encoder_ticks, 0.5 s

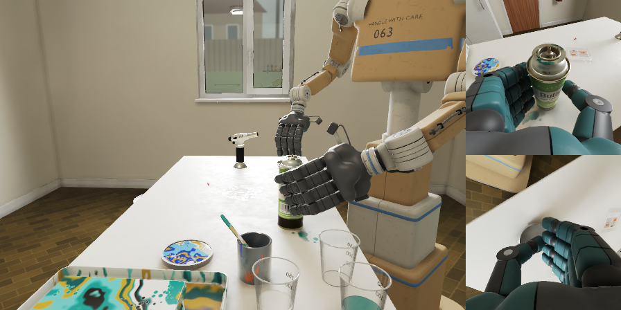R joints -49 37 123 40 -47 -16, 178 -377 69, 38 14 -91, 88 26 41, 0, tips 0 -9 178, 43 8 182, 14 8 182, -14 8 182, -43 8 182. L joints 29 5 48 73 -60 -2, 621 12 103, 33 -82 -47, -93 -37 0, 59, tips 0 52 180, 43 -32 183, 14 -33 183, -14 -32 183, -43 -32 183. Torso joints 643. Camera 1227 492 365, -62 -75 -22, -77 64 -1
1494,2469,3447,2500,1512,1870,0,0,-9,178,43,8,182,14,8,182,-14,8,182,-43,8,182,2378,2100,2589,2873,1362,2025,59,0,52,180,43,-32,183,14,-33,183,-14,-32,183,-43,-32,183,643

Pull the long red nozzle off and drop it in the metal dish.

1505,2443,3424,2499,1511,1841,0,0,8,170,43,-1,178,14,-1,178,-14,-6,175,-43,-1,178,2377,2100,2588,2874,1364,2021,44,0,36,178,43,-25,181,14,-25,181,-14,-25,181,-43,-25,181,643
